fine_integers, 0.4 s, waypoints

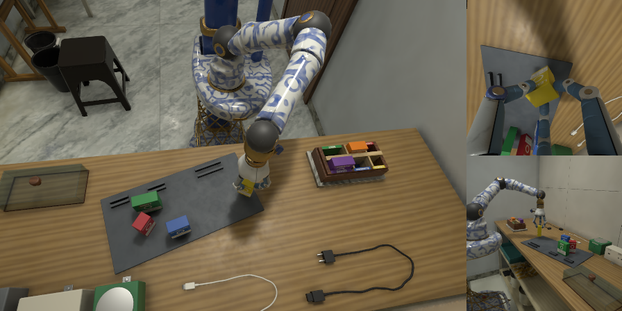R 543 9 899, 0 0 -100, 100 -5 0, 36, tips 0 -25 146, 22 13 146, -24 14 146. Base. Camera 842 -129 1610, -49 12 -87, 14 99 6
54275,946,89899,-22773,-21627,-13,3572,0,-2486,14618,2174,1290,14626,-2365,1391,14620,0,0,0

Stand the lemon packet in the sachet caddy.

54315,1131,96328,-22795,-21589,-127,2039,0,-1936,14468,1624,939,14376,-1715,941,14370,-3,55,6
